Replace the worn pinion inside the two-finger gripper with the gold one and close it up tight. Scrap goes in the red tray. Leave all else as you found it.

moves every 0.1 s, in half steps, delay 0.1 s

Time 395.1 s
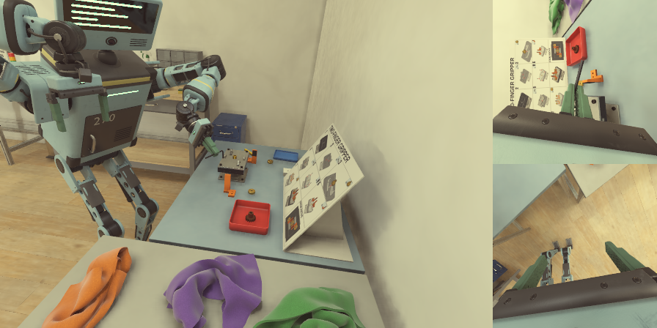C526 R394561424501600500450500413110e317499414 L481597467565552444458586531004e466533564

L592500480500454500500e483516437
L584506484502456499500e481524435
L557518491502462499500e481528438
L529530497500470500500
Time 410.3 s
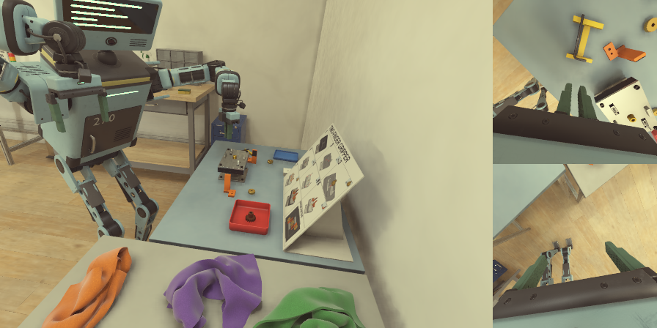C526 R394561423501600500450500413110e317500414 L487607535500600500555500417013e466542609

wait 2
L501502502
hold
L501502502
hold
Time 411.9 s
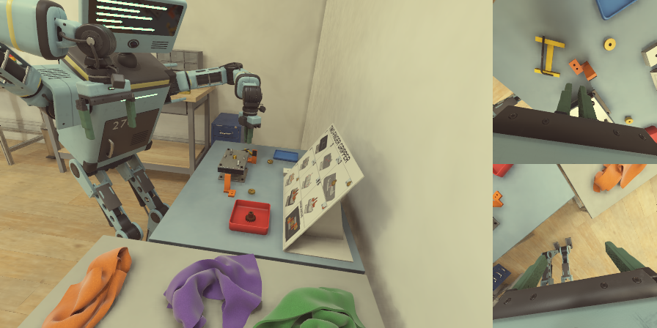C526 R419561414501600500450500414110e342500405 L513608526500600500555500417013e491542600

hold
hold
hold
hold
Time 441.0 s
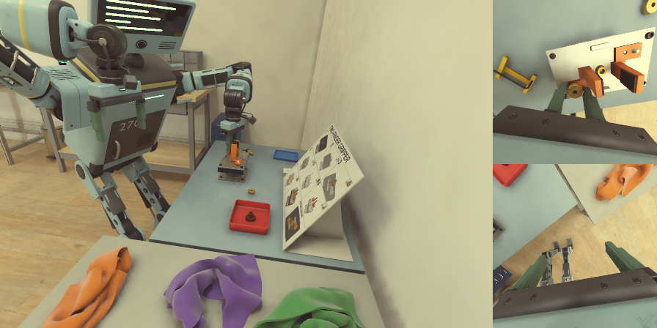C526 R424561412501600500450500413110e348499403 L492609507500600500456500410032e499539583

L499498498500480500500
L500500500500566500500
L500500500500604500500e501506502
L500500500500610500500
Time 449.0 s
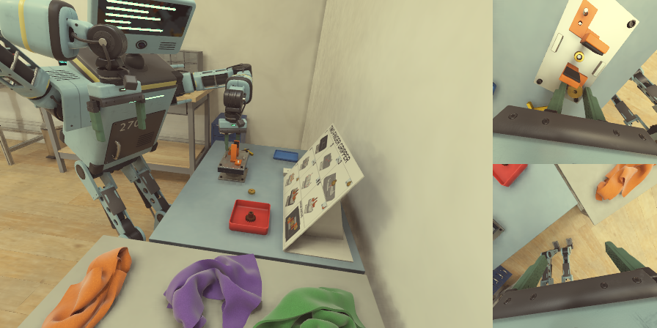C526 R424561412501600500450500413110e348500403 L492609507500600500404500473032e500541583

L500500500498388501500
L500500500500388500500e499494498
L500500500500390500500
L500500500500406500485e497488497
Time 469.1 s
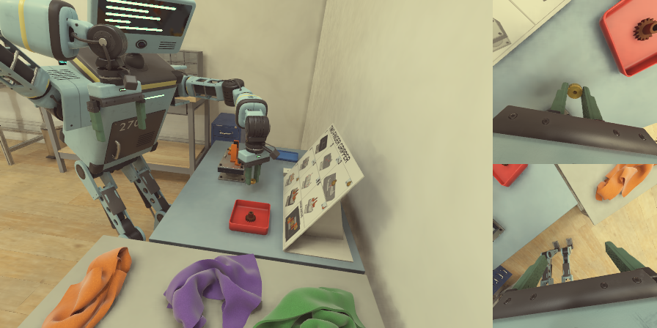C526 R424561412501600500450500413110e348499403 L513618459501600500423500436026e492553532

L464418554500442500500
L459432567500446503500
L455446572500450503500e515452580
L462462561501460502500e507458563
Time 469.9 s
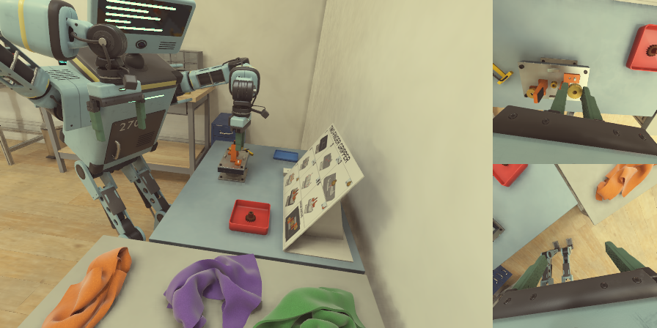C526 R424561412501600500450500413110e348499403 L501596479500600500473500404026e497533557

hold
hold
hold
L499520498500490500500
L499540498500480500500
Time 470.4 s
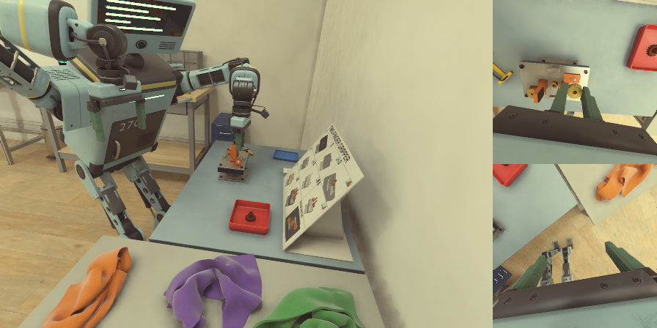C526 R424561412501600500450500413110e348499403 L501596479500600500473500404026e497533557

L500546500500478500500
L500540500500480500500
L498530501500486500500
L499520498500492500500
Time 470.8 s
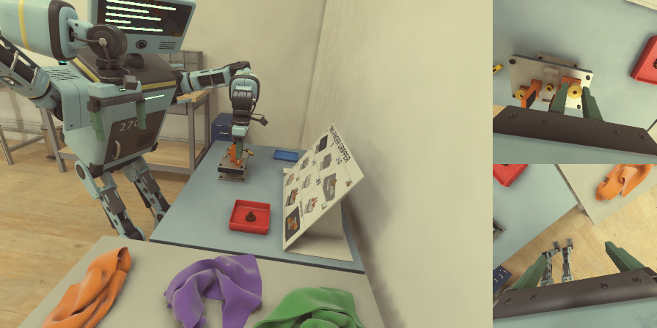C526 R424561412501600500450500413110e348499403 L501605479500600500488500401026e498537556

L500516500500494500500
L500514500500494500500
L501508502
hold
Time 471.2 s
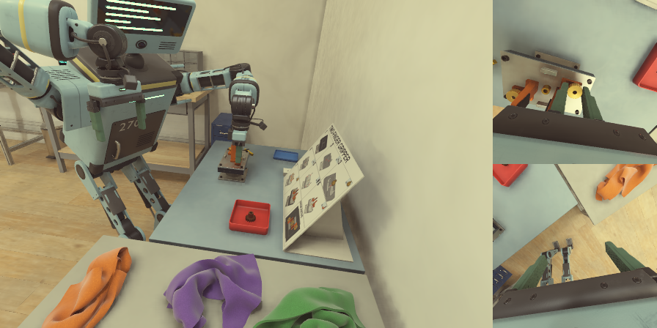C526 R424561412501600500450500413110e348499403 L500609479500600500493500400026e498539556

hold
L500504500500546500500e500500500
L500504500500594500500
L500502500500612500500e502508499
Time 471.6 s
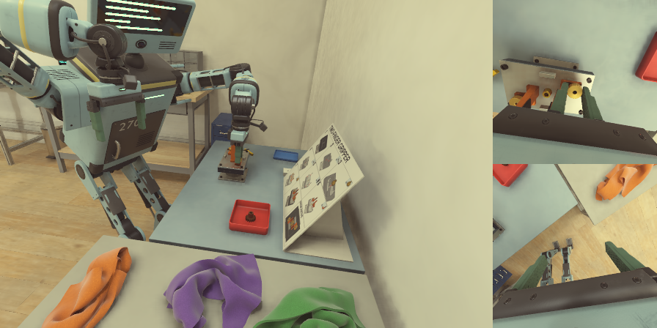C526 R424561412501600500450500413110e348499403 L500609479500600500471500404026e498539556

L501502502500612500500
L501502502500612500500
L501502502500612500500e503512500
L500502500500612500500
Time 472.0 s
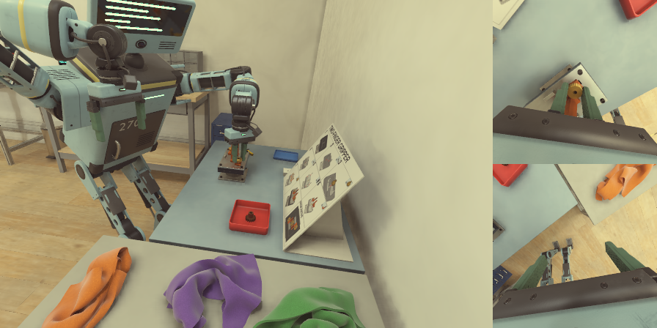C526 R424561412501600500450500413110e348499403 L500609479500600500409500458026e499542556

L500502500499610498500
L501502502499610498500e503510503
L501502502500604500500
L503502500502564499500
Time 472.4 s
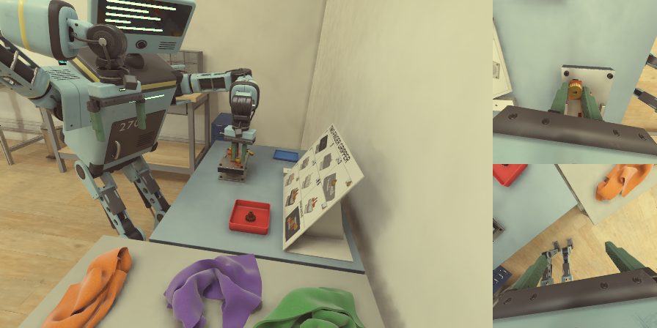C526 R424561412501600500450500413110e348499403 L500609479500600500408500538026e500544557

L502502499499522498500
L502502499499504498500
hold
L503502500500492500510
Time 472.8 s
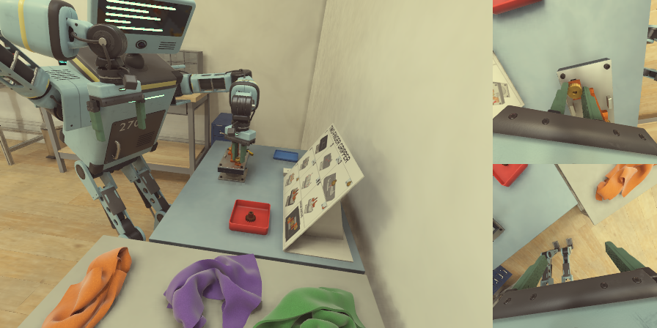C526 R424561412501600500450500413110e348499403 L500609479500600500417500556026e500545557

L503502500500452500506e499492498
L500502500500410500500
L499498498500392500500e497486497
L500500500500390500500
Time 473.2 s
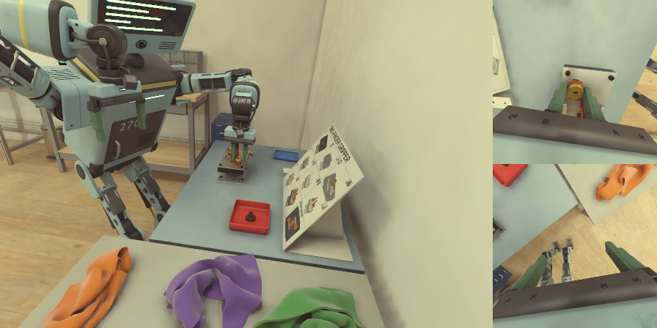C526 R425561412501600500450500413110e348499403 L500610479500600500401500514032e500544556

L500498500500390500500
L500500500500388500500e499490496
L500500500500388500500
L500500500500388500500e496486498
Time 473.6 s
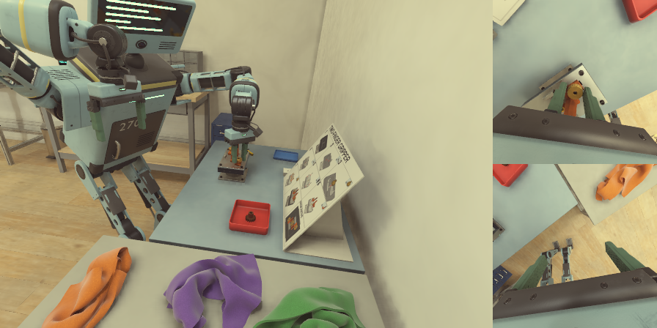C526 R425561412501600500450500413110e348499403 L501609479500600500423500436032e499542556

L500500500500390500500
L500498500500406500485e496486495
L500500500498482501500
L500500500498564501500
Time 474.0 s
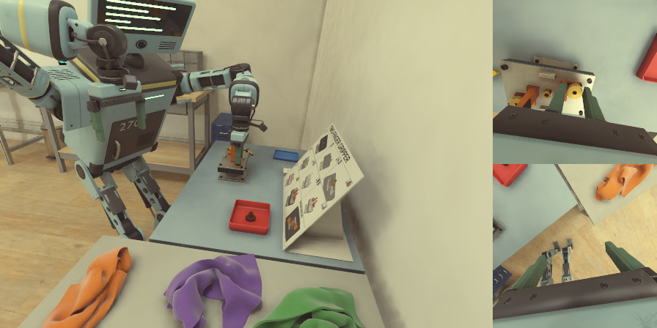C526 R424561412501600500450500413110e348499403 L500609479500600500483500401025e498539555

L500500500500604500500e503512500
L500500500500610500500
L500500500500612500500e503508503
L500500500499612498490
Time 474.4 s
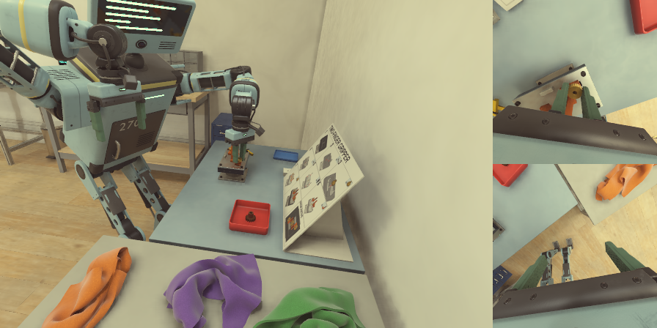C526 R424561412501600500450500413110e348499403 L500609479500600500420500440024e499541556

L500500500499610498500e503510503
L500500500500612500500
L500500500502612499500e500504497
L502500499499596498510
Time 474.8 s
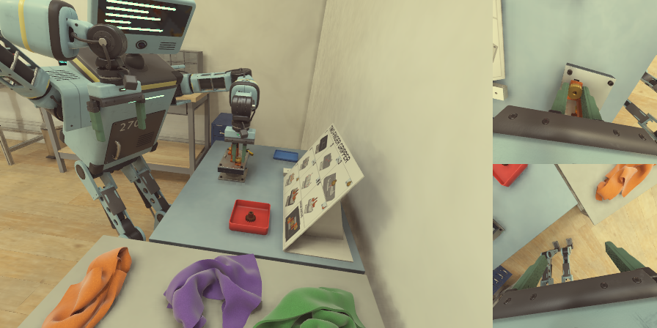C526 R424561412501600500450500413110e348500403 L500609479499600500402499519024e500544556

L503500500500518500508
L501500502500436500500
L500500500500398500500e497486497
L500500500500390500500
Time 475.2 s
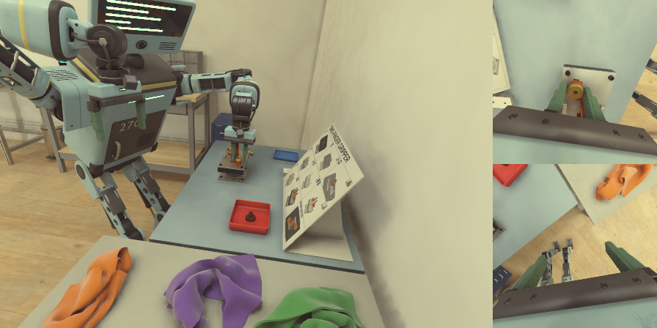C526 R425561412501600500450500413110e348500403 L500609479500600500401500514032e500544557

L499500498500388500500
L498502501501388502500e499492496
L500500500501388502500
L500500500500390500500e496486498
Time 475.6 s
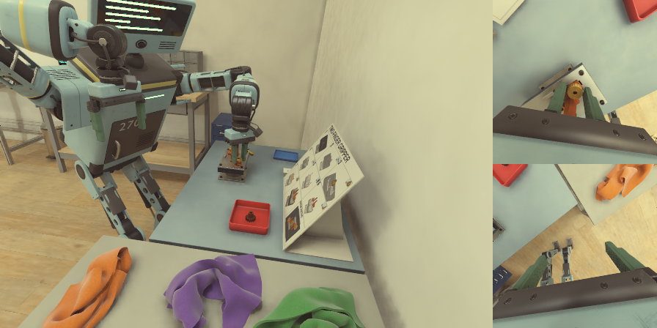C526 R424561412501600500450500413110e348499403 L501609479500600500424500436032e499542556

L500500500500390500500
L500498500500404500485
L500500500500482500500e498494501
L500500500500566500500
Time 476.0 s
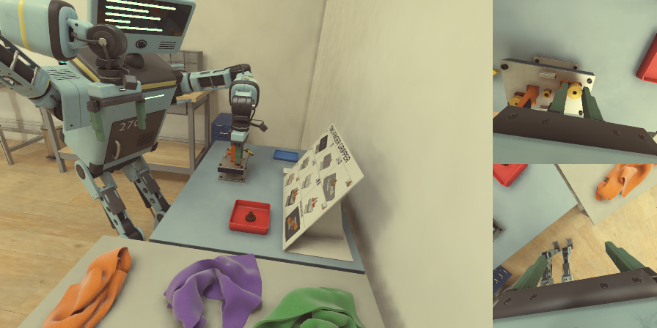C526 R424561412501600500450500413110e348499403 L500609479500600500482500402027e499540556

L500500500500604500500
L500500500500610500500e504514502
L500500500500612500500
L500500500499610498500e502506499
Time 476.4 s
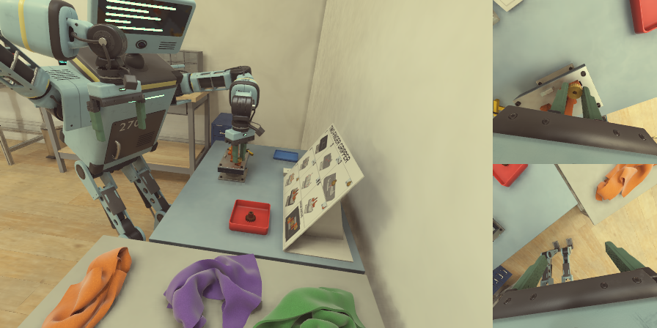C526 R424561412501600500450500413110e348499403 L500609479500600500427500432026e499541556

L500500500499612498500
L500500500500612500500
L501502502500612500500e502508499
L503500500500596500510
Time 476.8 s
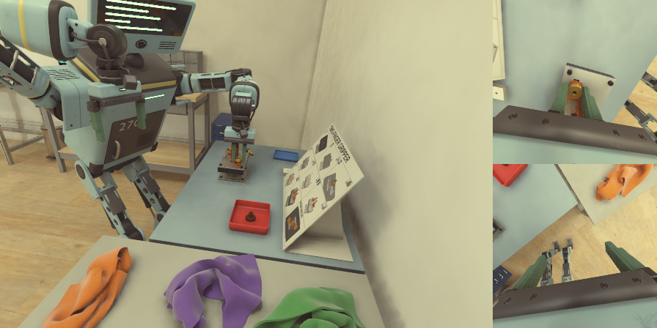C526 R424561412501600500450500413110e348499403 L500609479500600500402500519026e500544556

L503500500500518500506
L502500499500436500500e499492498
L500500500500396500500
L498500501502388499500
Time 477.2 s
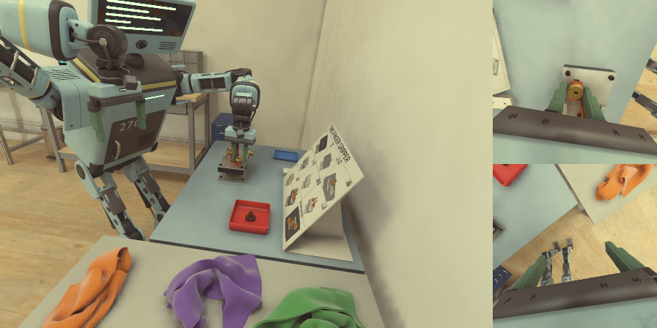C526 R425561412501600500450500413110e348499403 L501610479499600500401499514032e500544556

L500500500500388500500e499488498
L499500498500390500500
L500500500500390500500
L500500500500388500500e497490497
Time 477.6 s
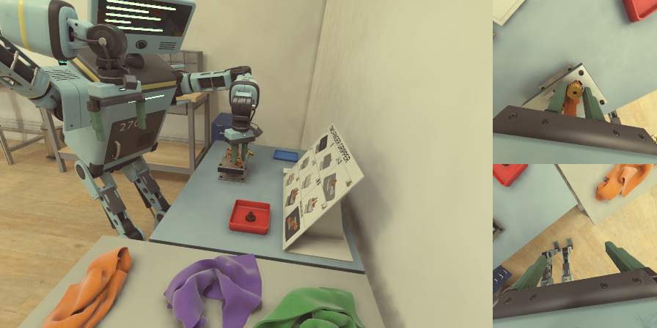C526 R424561412501600500450500413110e348499403 L500609479500600500423500436032e499542556

L500500500500388500500
L500500500500404500485e496486495
L500502500500482500500
L500498500500566500500
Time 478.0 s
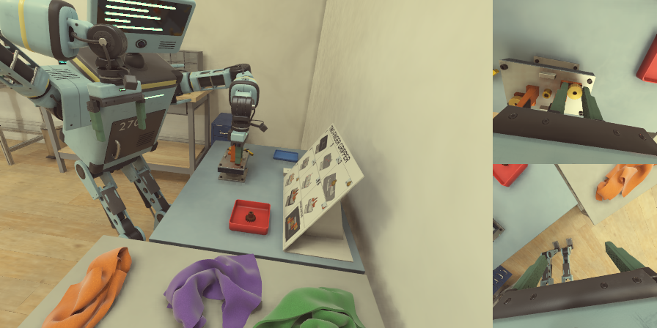C526 R424561412501600500450500413110e348499403 L500610479500600500483500401026e499539555

L500498500500604500500e503512503
L500500500500610500500
L500500500500612500500e503506503
L500498500500612500500
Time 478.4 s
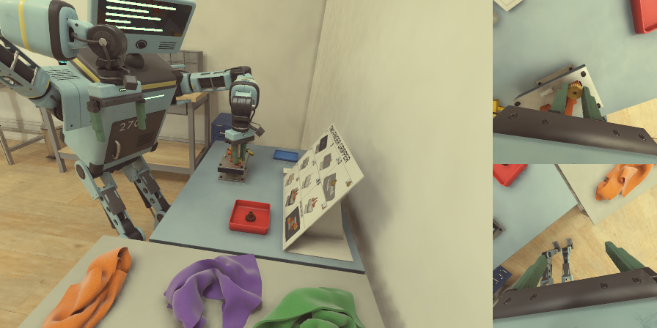C526 R424561412501600500450500413110e348499403 L500610479500600500420500440026e499542556

L500500500500610500500
L500500500500612500500e501506502
L500500500499612498500
L500500500499596498510
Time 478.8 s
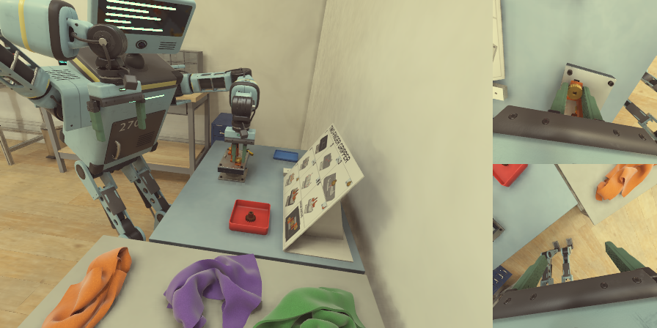C526 R424561412501600500450500413110e348499403 L500610479500600500402500519026e499544556

L503500500500518500506
L503500500500436500500e499492498
L500500500500396500500
L497498500500388500500e497486497
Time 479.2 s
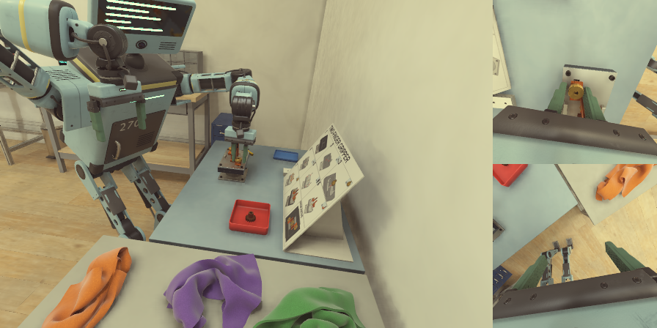C526 R425561412501600500450500413110e348499403 L501610479500600500403500525032e500544556

L499500498500388500500
L500500500500388500500e499488498
L498502501500388503500
L500498500498390501500e497488503
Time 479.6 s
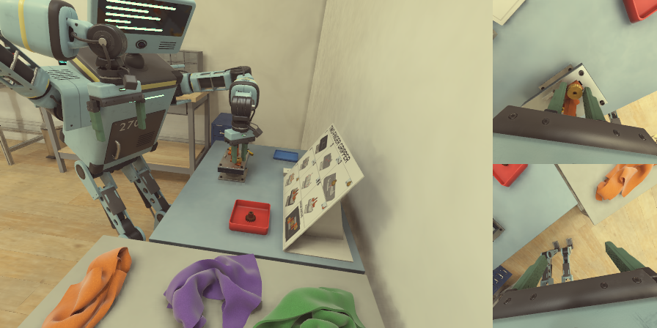C526 R424561412501600500450500413110e348499403 L500610479500600500424500436032e499542556

L500500500500390500500
L500500500500404500485
L500500500500482500500e499496498
L500500500500564500500
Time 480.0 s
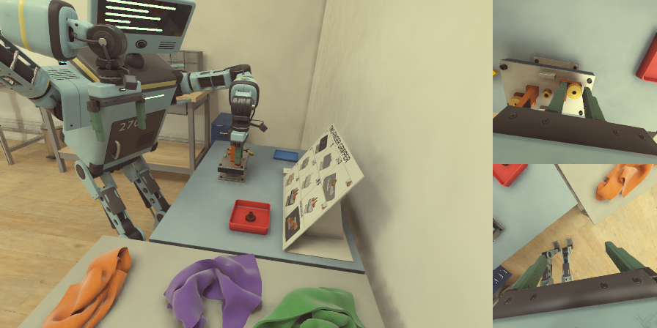C526 R424561412501600500450500413110e348499403 L500610479500600500483500401025e499540556

L500500500500604500500e503510503
L500500500500610500500
L500500500500612500500e502508499
L500500500500614500490
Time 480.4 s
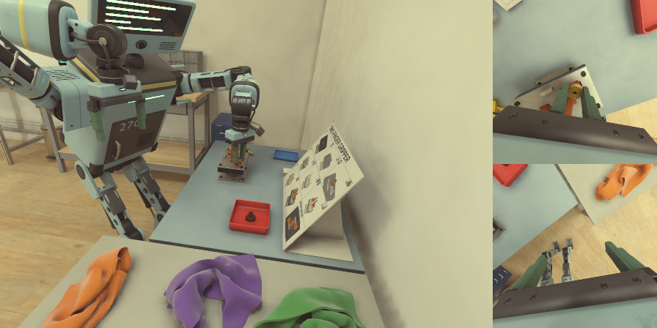C526 R424561412501600500450500413110e348500403 L500610479500600500421500439024e499542556

L500500500499612498500
L501500502499612498500e503510503
L503500500500610500500
L503500500502602499500e500502500
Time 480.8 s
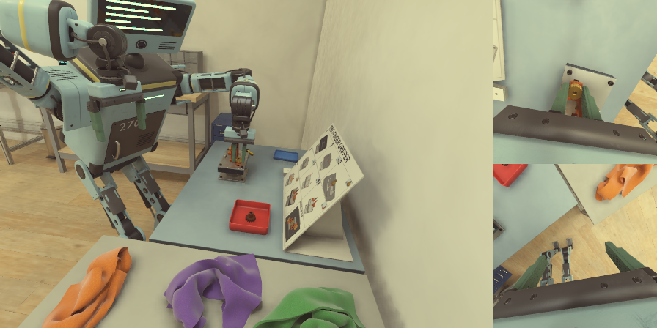C526 R424561412501600500450500413110e348499403 L500610479499600500402500519024e500544557

L502500499500564497500
L503500500499524498500
hold
hold
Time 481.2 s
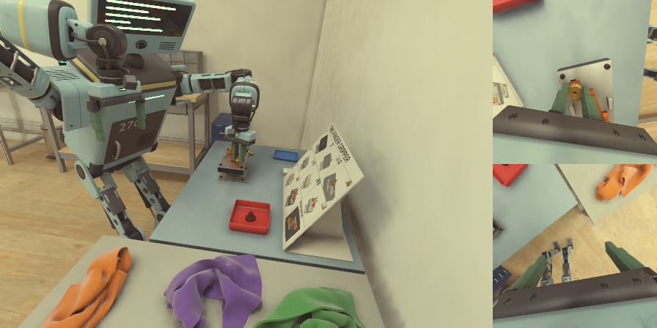C526 R424561412501600500450500413110e348500403 L500610479499600500417499556024e500545556

L503500500499452498510
L502500499500406500508
L502500499500388500500e497486497
L500500500500388500500
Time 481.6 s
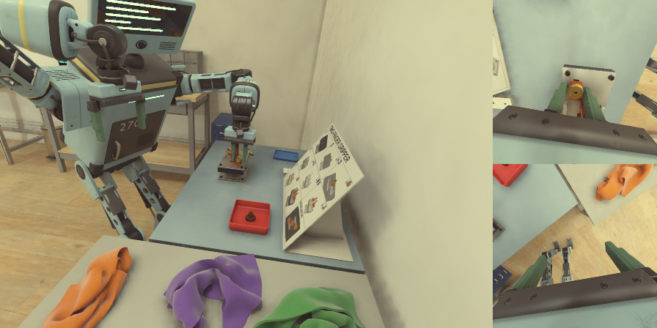C526 R425561412501600500450500413110e348500403 L500610479499600500401499515032e500545557

L500498500500388500500
L498500501500390500500e499490496
L500500500500390500500
L500500500500390500500e496486498
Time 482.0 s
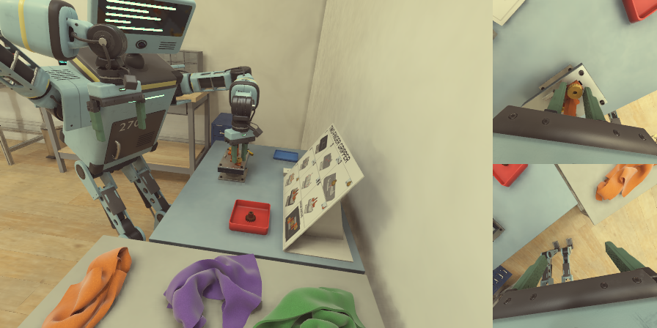C526 R424561412501600500450500413110e348499403 L501610479500600500417500444032e499542556

L500500500501390502500
L500500500500404500485
L500500500500480500500e498494501
L500500500500566500500
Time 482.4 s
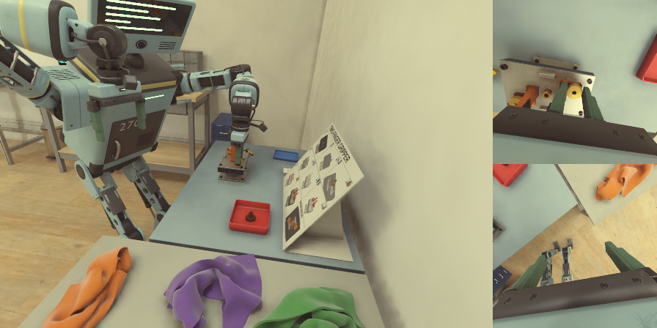C526 R424561412501600500450500413110e348499403 L500610479500600500482500402028e499540556

L500500500500604500500
L500500500500610500500e503510503
L500500500500612500500
L500500500500612500500
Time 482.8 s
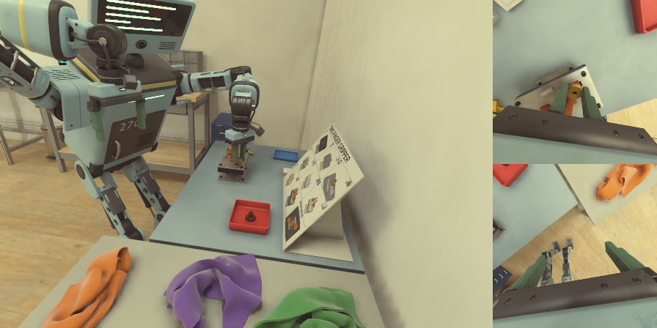C526 R424561412501600500450500413110e348499403 L500610479500600500427500431026e499541556

L500500500500612500500e502508499
L502500499500610500500
L502500499499610498500
L501500502499596498510e502506499
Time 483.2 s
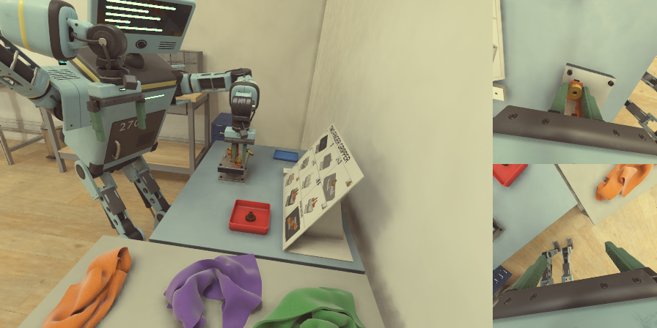C526 R424561412501600500450500413110e348499403 L500610479500600500402500519026e499544556

L503500500500518500506
L500500500500434500500
L497500500500396500500e498490501
L500500500500390500500
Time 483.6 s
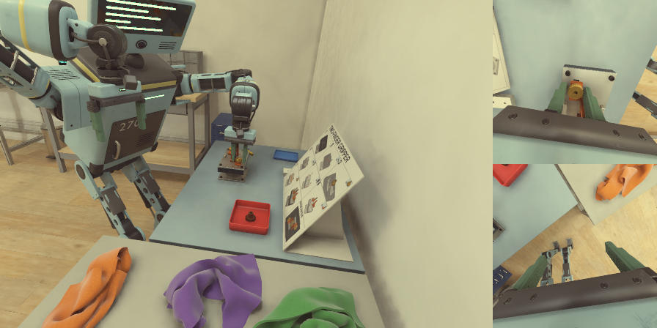C526 R424561412501600500450500413110e348499403 L500610479500600500401500514032e500545556

L500500500500390500500e497486497
L500500500500388500500
L500498500500388500500e499490496
L500500500498390501500e496488495
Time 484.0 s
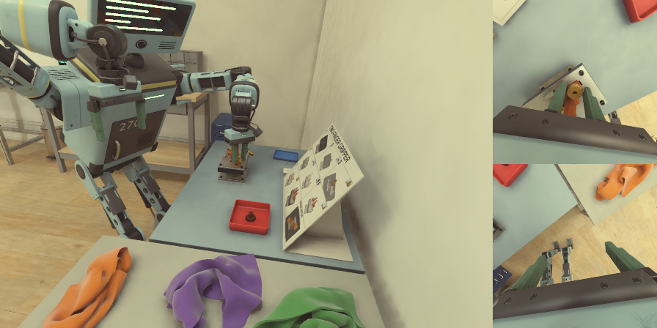C526 R424561412501600500450500413110e348499403 L501610479500600500417500444032e499542556

L500500500498388501500
L500500500500404500485
L500500500500482500500e499496498
L500500500500566500500
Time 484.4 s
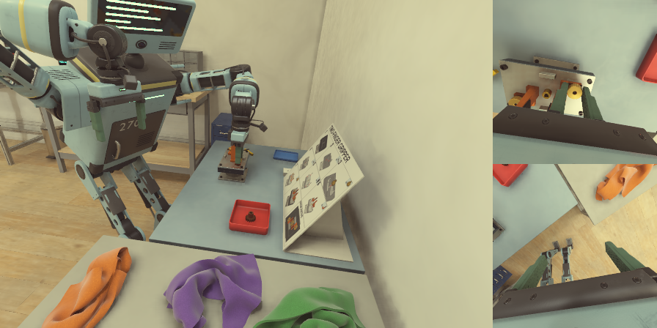C526 R424561412501600500450500413110e348499403 L501610479500600500482500402027e499540556

L500500500500604500500
L500500500500610500500e503510500
L500500500500610500500
L500500500500612500500e501506502
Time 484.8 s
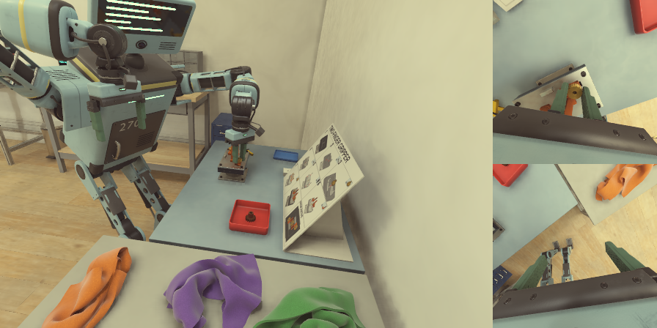C526 R424561412501600500450500413110e348499403 L500610479500600500420500440026e499542556

L500500500500612500500
L500500500499610498500
L501500502499610498500e503510503
L503500500499596498510
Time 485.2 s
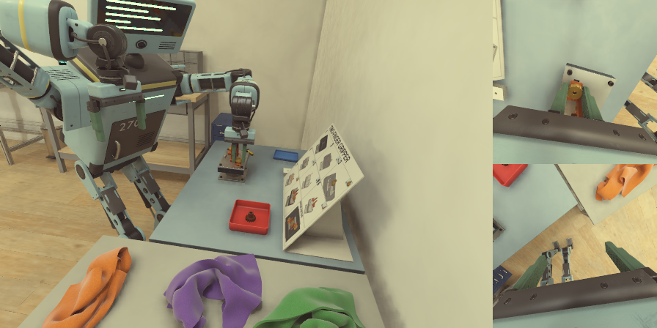C526 R424561412501600500450500413110e348499403 L500610479500600500402500519026e500544556

L503500500500518500506
L500500500500436500500e498490501
L499502498500396500500
L499500498500388500500
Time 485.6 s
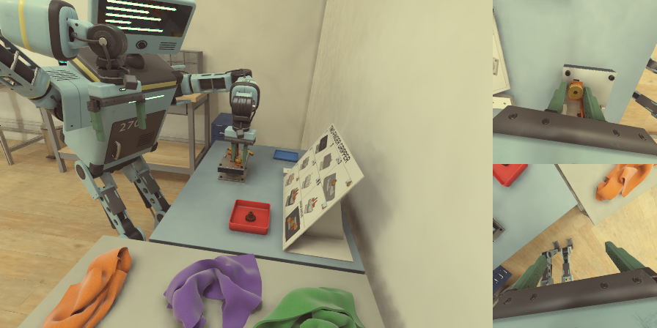C526 R425561412501600500450500413110e348500403 L501610479500600500401500514032e500544557

L500500500500388500500e498488494
L500500500500390500500
L500500500500390500500e499488498
L498502501501388502500
